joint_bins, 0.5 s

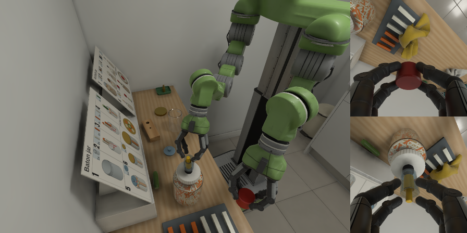R joints -39 44 22 61 139 125 46, 592 227 262, 31 31 -90, -65 76 4, 23, tips 18 -20 147, 18 19 147, -18 20 146, -18 -19 146. L joints 28 5 79 54 118 150 28, 541 446 317, 37 20 -91, -48 88 0, 23, tips 19 19 146, 18 -20 146, -18 -21 146, -18 21 146. Torso joints 758. Base. Camera 798 581 796, -30 -69 -66, -91 41 -1

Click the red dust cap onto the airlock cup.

128 128 128 128 128 128 128 46 128 128 128 128 128 128 128 128 128 128 128 128 128 128 128 128 128 128 128 15 128 128 128 128 128 128 128 128 128 128 128 128 128 128 128 128
